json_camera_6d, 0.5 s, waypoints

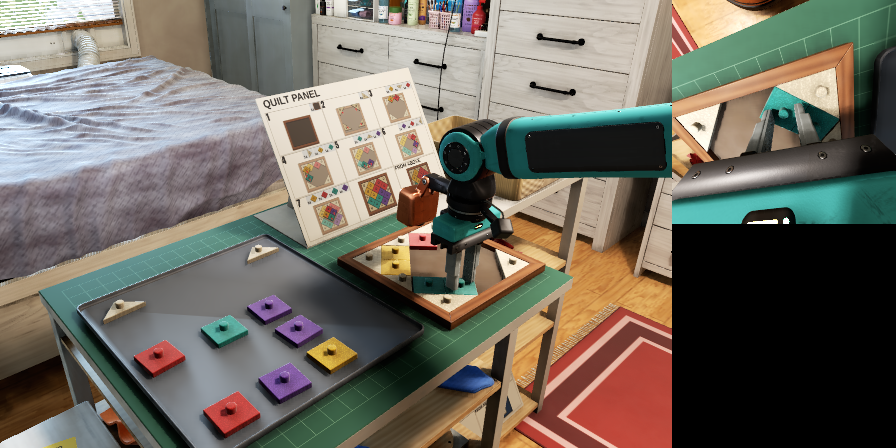R 208 90 971, 1 89 45, -80 27 -53, 30. Camera 1411, -1 -89 -45
{"arm": {"position": [0.208, 0.090, 0.971], "rotation": [0.596, 0.362, -0.717, -0.803, 0.275, -0.529], "gripper": 0.030}}

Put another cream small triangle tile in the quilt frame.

{"arm": {"position": [0.147, 0.065, 0.952], "rotation": [0.615, 0.352, -0.706, -0.789, 0.283, -0.546], "gripper": 0.030}}
